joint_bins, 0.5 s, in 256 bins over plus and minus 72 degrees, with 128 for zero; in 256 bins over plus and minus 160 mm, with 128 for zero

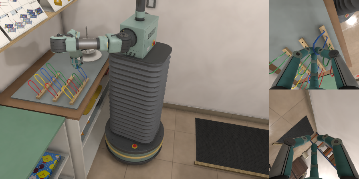R joints 18 28 -127 64 -139 76 10, -89 -395 471, -62 -54 -57, -38 -43 82, 22, tips 0 -19 146, 16 10 147, -16 10 147. L joints 98 46 -109 123 -119 90 -119, 409 206 903, 0 0 -100, -98 -21 0, 2, tips 0 11 147, 6 -3 147, -8 -4 147. Torso joints 358. Base. Camera -494 1366 1781, 29 -75 -60, -92 -39 5

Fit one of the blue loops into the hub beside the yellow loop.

128 128 128 128 128 128 128 40 128 128 128 128 128 128 128 128 128 132 110 144 125 135 143 183 0 128 126 127 125 129 126 131 130 126 128 128 128 128
